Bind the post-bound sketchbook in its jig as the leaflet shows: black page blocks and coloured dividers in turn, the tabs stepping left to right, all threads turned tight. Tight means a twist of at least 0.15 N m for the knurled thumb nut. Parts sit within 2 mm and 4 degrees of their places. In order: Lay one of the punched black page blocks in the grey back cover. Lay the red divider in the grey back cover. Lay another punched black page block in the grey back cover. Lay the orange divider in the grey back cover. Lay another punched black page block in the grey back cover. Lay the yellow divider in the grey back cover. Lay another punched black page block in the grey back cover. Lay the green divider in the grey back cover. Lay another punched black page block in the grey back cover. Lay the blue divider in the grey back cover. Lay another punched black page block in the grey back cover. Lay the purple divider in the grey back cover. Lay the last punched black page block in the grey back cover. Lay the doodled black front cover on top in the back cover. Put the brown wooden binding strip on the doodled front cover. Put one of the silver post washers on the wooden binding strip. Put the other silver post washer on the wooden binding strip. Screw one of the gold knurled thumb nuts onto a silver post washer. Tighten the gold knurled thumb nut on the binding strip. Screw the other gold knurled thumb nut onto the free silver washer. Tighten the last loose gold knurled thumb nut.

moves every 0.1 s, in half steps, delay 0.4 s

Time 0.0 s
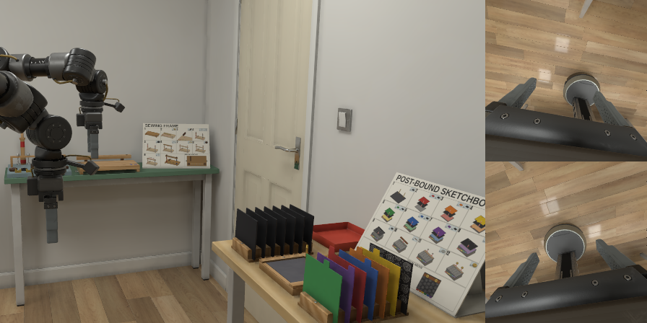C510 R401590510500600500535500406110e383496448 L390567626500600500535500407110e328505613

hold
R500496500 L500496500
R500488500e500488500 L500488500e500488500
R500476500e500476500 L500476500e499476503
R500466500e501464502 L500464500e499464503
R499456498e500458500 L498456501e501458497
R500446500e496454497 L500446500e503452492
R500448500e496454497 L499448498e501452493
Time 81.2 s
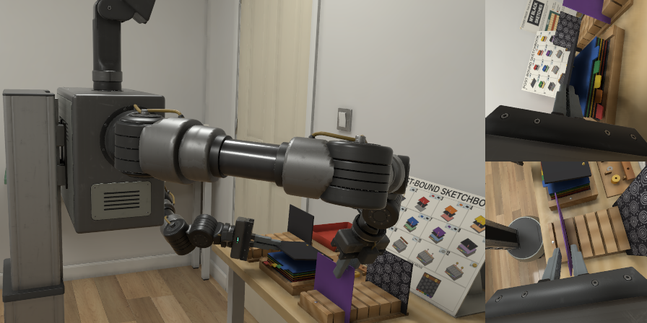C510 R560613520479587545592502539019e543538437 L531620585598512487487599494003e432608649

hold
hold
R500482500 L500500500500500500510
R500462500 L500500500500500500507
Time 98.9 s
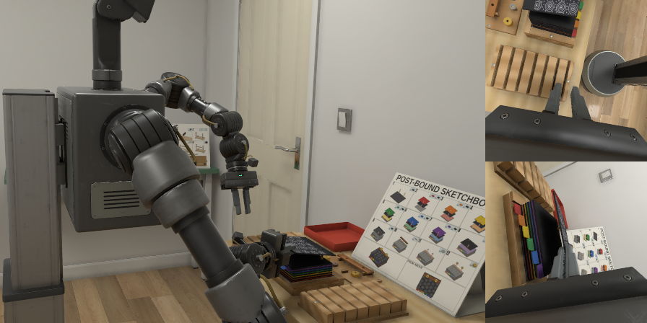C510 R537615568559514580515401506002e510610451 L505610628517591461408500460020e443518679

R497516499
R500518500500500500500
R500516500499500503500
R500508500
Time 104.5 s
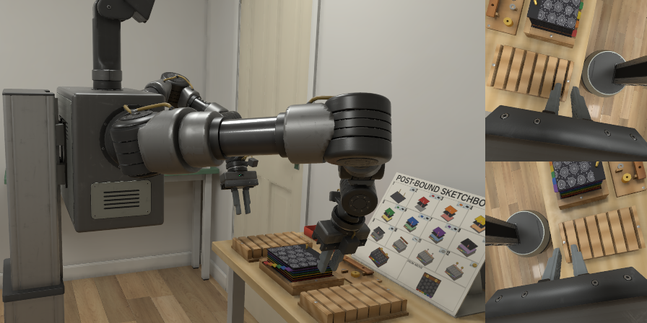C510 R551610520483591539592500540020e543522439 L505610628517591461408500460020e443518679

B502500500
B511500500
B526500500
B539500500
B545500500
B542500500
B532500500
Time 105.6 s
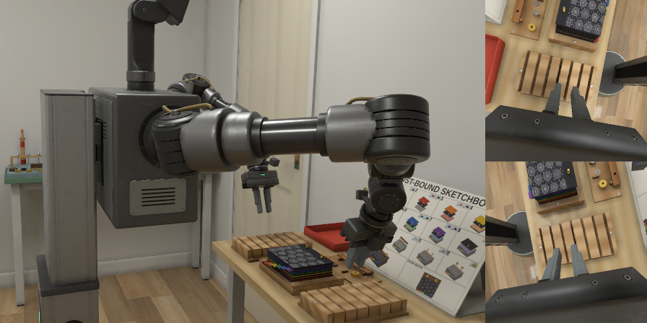C510 R570610529483591539592500540020e561522447 L524610637516591461408499460020e461518687

hold
hold
hold
hold
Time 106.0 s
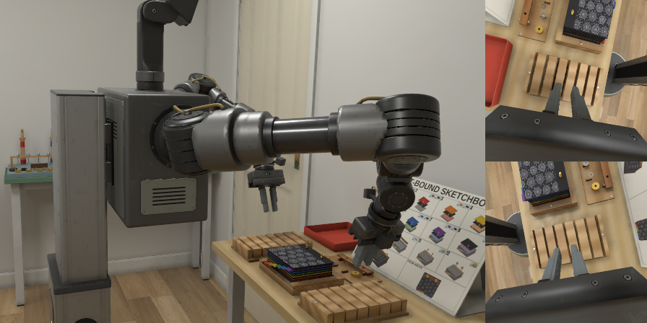C510 R573609530484591539592499540020e565522448 L527609638517591461408500460020e464518689

L511500490500500500516
L533504480
L558510468
L575514458
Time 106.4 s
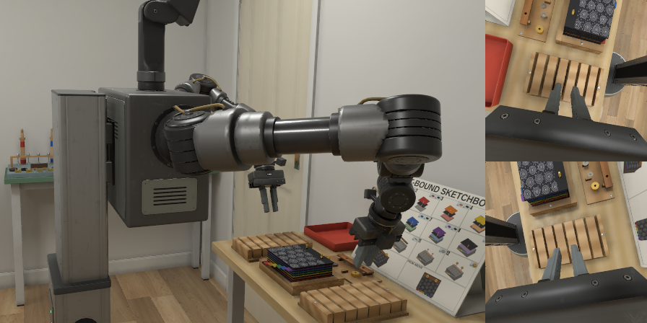C510 R574610530483591539592500540020e565522448 L527610638516591461408500460020e464518689

L588512448
L592512446e586510438
L595514444
L596514446
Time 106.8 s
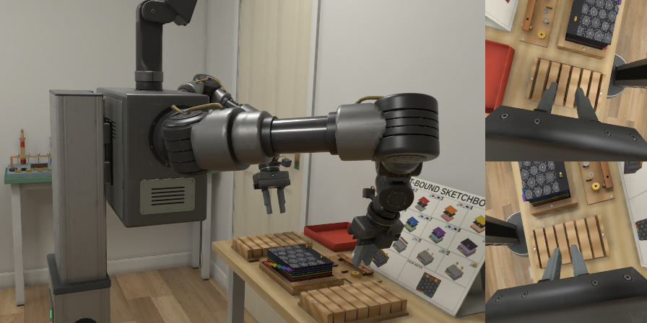C510 R573610530484591539592500540020e565522448 L533611634516591461408500460036e471519685

L596514446
L595516444
L591522444
L586526444501500497500
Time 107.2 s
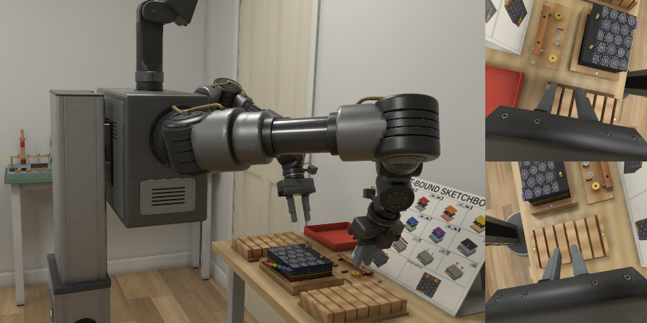C510 R573610530484591539592500540020e565522448 L553614623516591461408499461036e489522673

L570536452
L553542457
L533536471
L518524483
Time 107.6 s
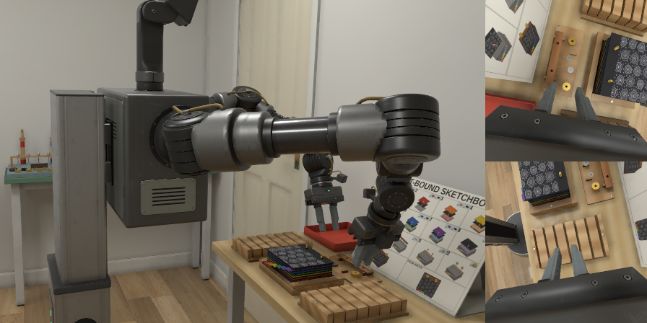C510 R573610530484591539592500540020e565522448 L573617612516591461408499461036e505528655

L508512494
hold
hold
hold
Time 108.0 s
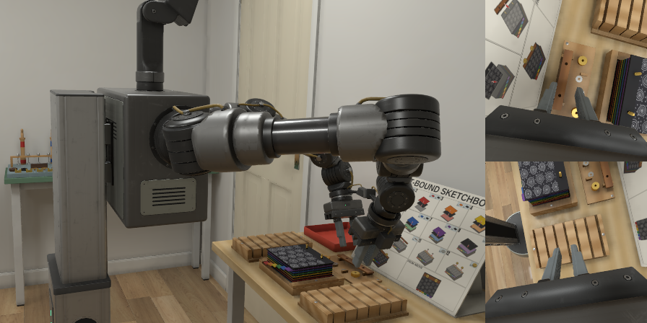C510 R573610530484591539592500540020e565522448 L584625603516591461408500461036e513537639

hold
hold
hold
L501514502
L504528503
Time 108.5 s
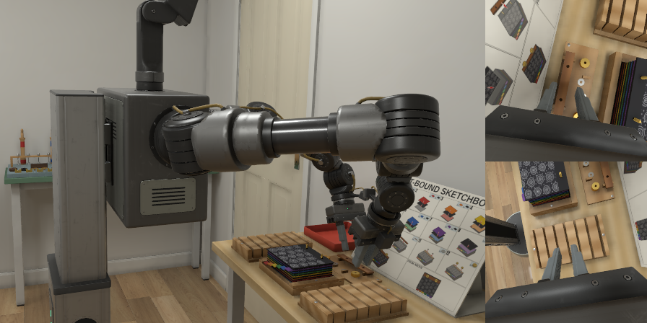C510 R573610530484591539592500540020e565522448 L586627602517591461408500461036e514539637

L504538500
L504536500
L500530500
L500518500
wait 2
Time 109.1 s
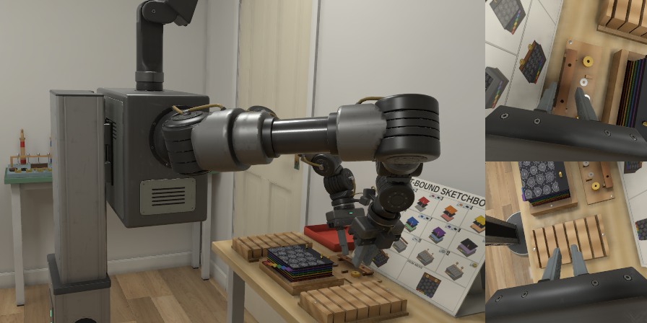C510 R573610530484591539592500540020e565522448 L586631602517591461408500461036e515543635

hold
L501500502500500500477
hold
hold
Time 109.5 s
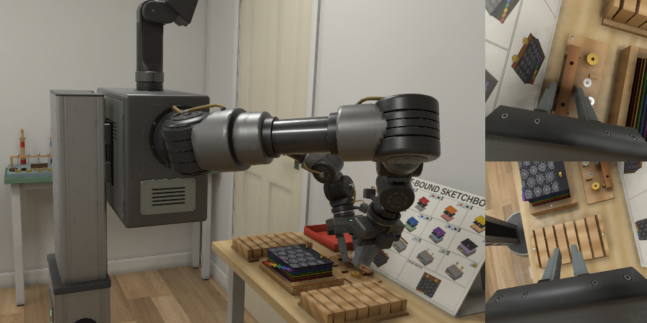C510 R573610530484591539592500540020e565522448 L586636602517591461408500461036e515546633

hold
hold
hold
hold
hold
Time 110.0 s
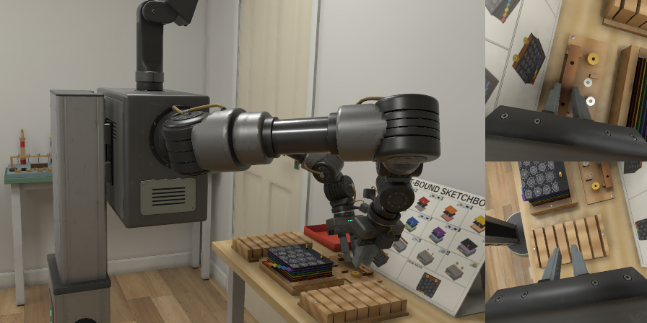C510 R573610530484591539592500540020e565522448 L587636602517591461408500461021e515546633

L498492501
L497482499
L494462496
L484446494e490448531
L469434490e486432546
L451434481
L434448472
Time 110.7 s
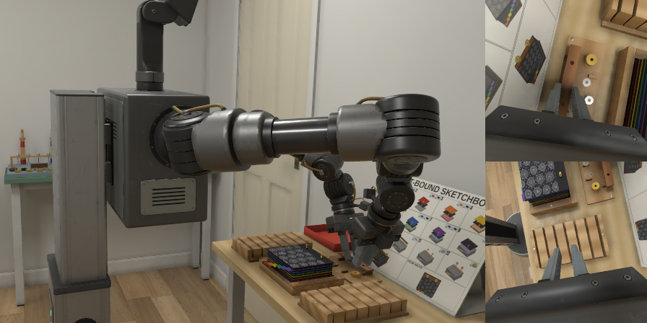C510 R573610530484591539592500540020e565522448 L586633602517591461408500461021e515545634

L420468467498500501500
L423486468
L432496472
L456502481
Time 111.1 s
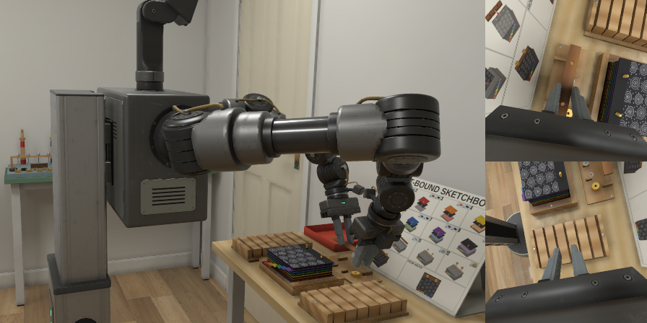C510 R573610530484591539592500540020e565522448 L579620599517591462408501460021e512533643

L477502489
L491502495
hold
hold
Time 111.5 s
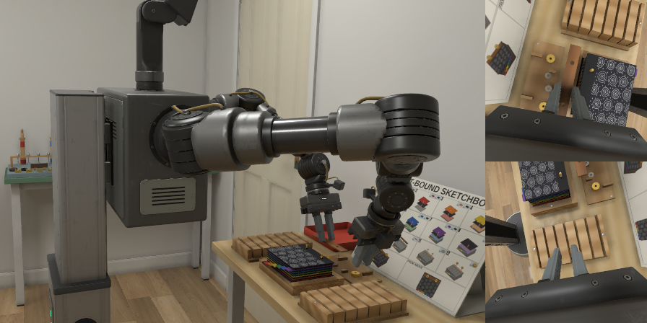C510 R573610530484591539592500540020e565522448 L564618593517590461408500460021e506528653

hold
hold
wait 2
L489500496
L476502491e494496507
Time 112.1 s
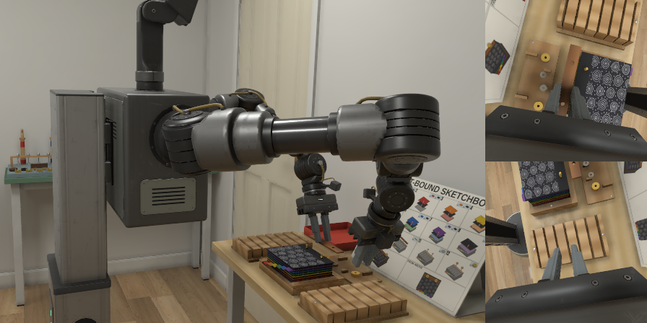C510 R573610530484591539592500540020e565522448 L562618592517591461408500460021e505529654

L465504488e493496510
L462504485497500499500e490500516
L471504489
L482510495
L495512498
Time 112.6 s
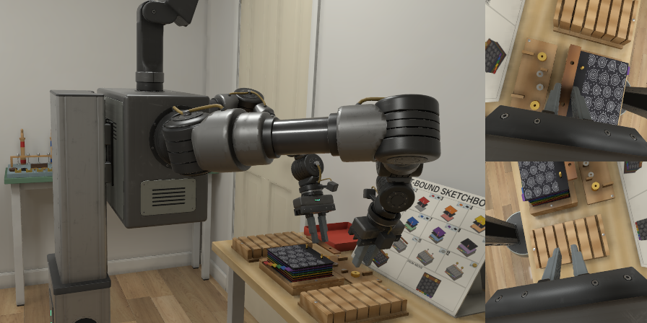C510 R573610530483591539592500540020e565522448 L559619591517591461408500460021e505528655

L499516498
L499516498
L500514500
L500508500
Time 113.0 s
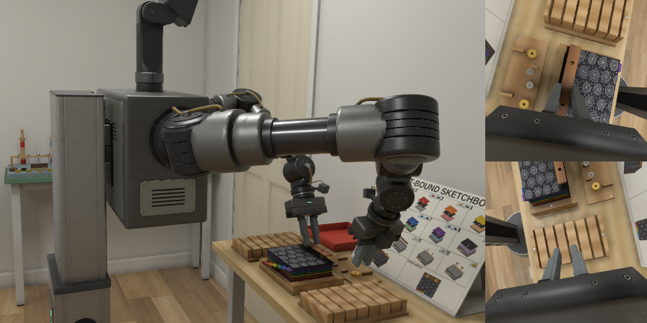C510 R573610530484591539592500540020e565523448 L554620589518590460408500460021e503529657

L500504500
hold
hold
L500500500500500500510
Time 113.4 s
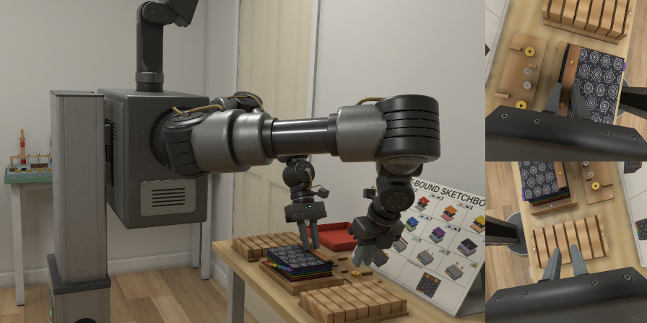C510 R573610530484591539592500540020e565523448 L554623589517590460408500460021e504532657

hold
hold
hold
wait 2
L500496500
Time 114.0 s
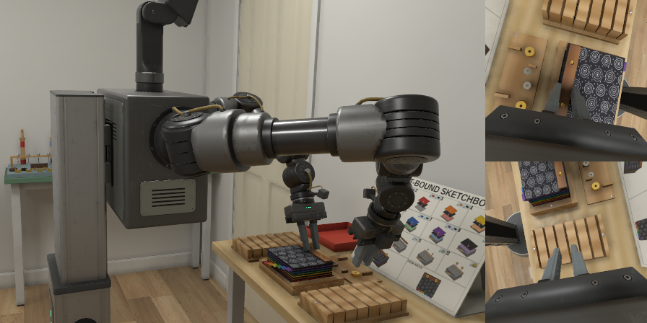C510 R573610530484591539592500540020e565523448 L554623588517590460408500460024e504532657

L500488500501498502500
L506478504503490505495
L519472511504476514500
L534476521507452523500
L549484528511428532500
L556498531515410537500e538488427
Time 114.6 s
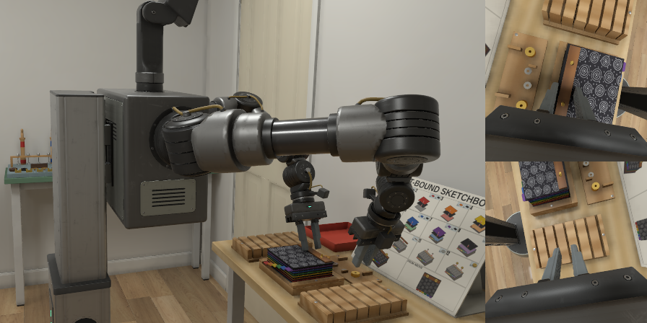C510 R573610530484591539592500540020e565523448 L554622588517590460408500460031e504531657

L556514531520402537500e545504408
L549530528522400532500e543528398
L535546523524404527500e538546398
L522550518522418518500e528548409
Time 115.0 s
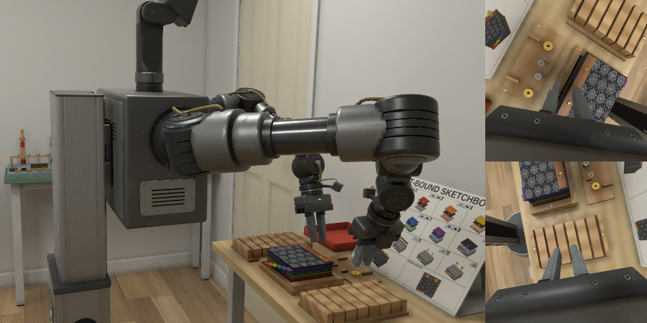C510 R573610530484591539592500540020e565523448 L560618593514594470427489432026e507528651

L515542513519440511500e519538423
L508524507511464506500
L502510504505484502500
hold
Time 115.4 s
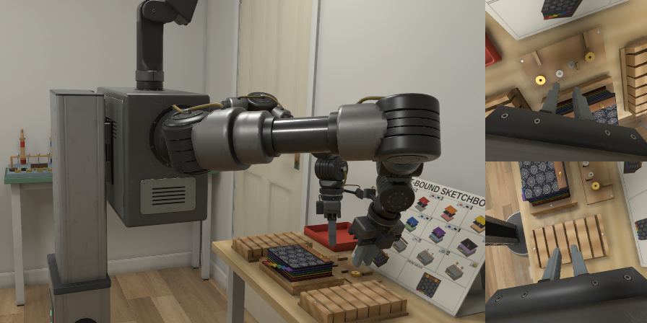C510 R573610530484591539592500540020e565522448 L570623598504599491492491401026e516532632

hold
hold
hold
hold
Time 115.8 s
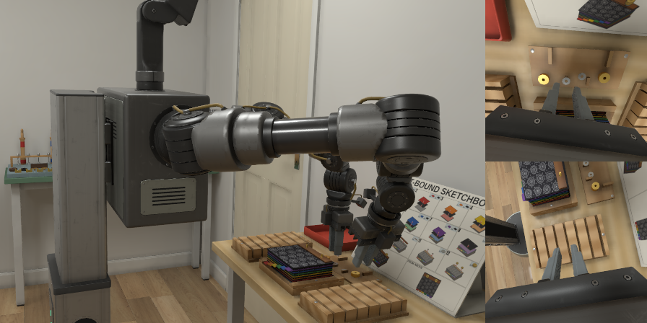C510 R573610530484591539592500540020e565522448 L572629600500600500523500403026e519538621

L500500500
hold
hold
L500514500
